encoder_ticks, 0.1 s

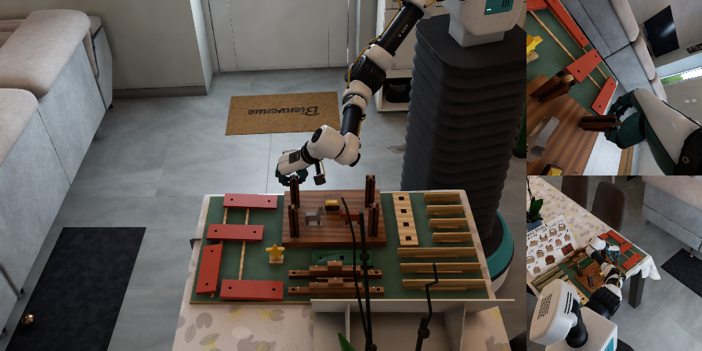R joints 18 46 55 4 -95 75, 279 -695 145, -33 10 -94, -28 -96 -1, 20, tips 15 27 124, 24 63 125, 6 63 125, -10 43 56, -22 42 51. Torso joints 440. Base. Camera 1486 -908 1254, -75 8 -66, 18 98 -9
2255,2571,2679,2094,962,2906,20,15,27,124,24,63,125,6,63,125,-10,43,56,-22,42,51,440,0,0,2048

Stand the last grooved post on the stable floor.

2258,2564,2665,2086,975,2908,5,15,39,121,23,58,124,6,55,122,-10,43,56,-21,41,51,440,0,0,2048
